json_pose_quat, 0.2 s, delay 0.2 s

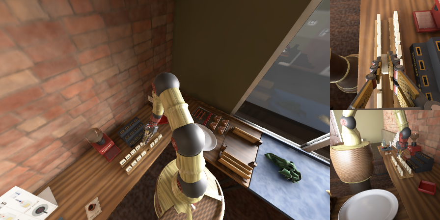R 465 31 162, -12 59 -80, 98 21 1, 13. Base. Camera 38 144 1046, 52 -39 -76, -60 -80 0
{"arm": {"position": [0.465, 0.031, 0.162], "rotation": [0.244, -0.593, -0.740, -0.203], "gripper": 0.013}, "base": [0.000, 0.000, 0.000]}

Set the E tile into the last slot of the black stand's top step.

{"arm": {"position": [0.561, 0.017, 0.204], "rotation": [0.251, -0.587, -0.744, -0.200], "gripper": 0.000}}
